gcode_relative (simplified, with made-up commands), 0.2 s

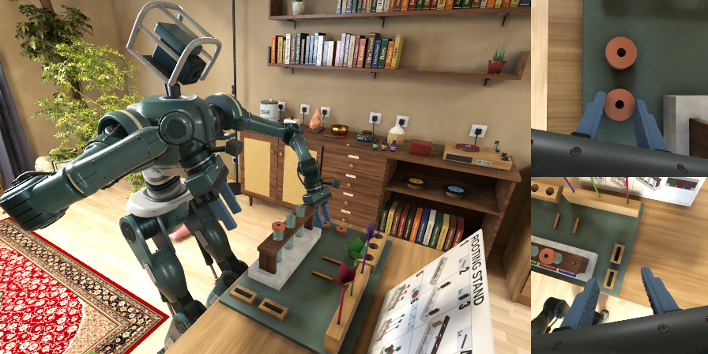R 471 -281 293, 41 22 -88, 47 -88 0, 54. L 510 208 34, 40 -8 -91, -21 -98 0, 36. Base. Camera 805 -710 616, -47 79 -40, 85 52 2

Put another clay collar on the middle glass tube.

T2 G91 G1 X0.0 Y0.0 Z5.0 A0.0 B0.0 C0.0 S0.4
